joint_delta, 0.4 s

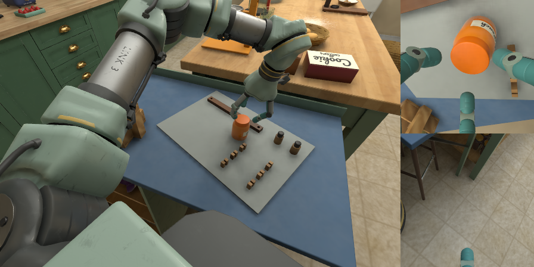R joints 132 26 99 126 24 129 54, 289 -437 198, 64 52 -56, 54 -83 -15, 142, tips 0 -82 147, 71 41 147, -71 41 147. L joints 112 26 -121 85 -108 103 -65, 553 231 117, -3 26 -96, 10 -96 -26, 59, tips 0 37 146, 33 -19 147, -33 -19 147. Torso joints 284. Base. Head 38 46. Camera 89 48 520, 55 43 -72, 61 -79 0

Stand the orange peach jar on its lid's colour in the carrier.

Rm500500500 L500502500499499499499501i499500500m500499500 B500500500
